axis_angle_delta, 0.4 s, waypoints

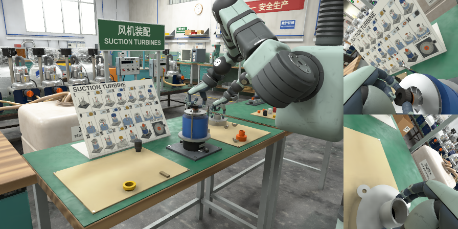R 657 -368 43, 0 0 -100, 87 48 0, 49, tips 13 8 105, 20 70 105, 5 70 105, -8 33 55. L 497 9 175, 0 1 -100, -82 -57 0, 11, tips 15 -22 91, 14 -56 92, 6 -37 62, -9 -34 55. Base. Camera -164 769 416, 70 -67 -26, -69 -73 1

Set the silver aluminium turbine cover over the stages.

right position: 0.0 0.1 0.1; rotation: 0.87 0.11 0.48 0.5; gripper: 5.0; thumb: 0.0 0.0 0.0; index: 0.0 0.0 0.0; middle: 0.0 0.0 0.0; ring: 0.0 0.1 -0.1
left position: 0.1 0.1 0.0; rotation: 0.00 0.01 -1.00 50.3; gripper: 0.0; thumb: 0.1 -1.3 -0.6; index: 0.2 1.3 -0.6; middle: 0.0 0.0 -0.5; ring: 0.0 0.0 -0.4
base: 0.0 -0.1 0.0
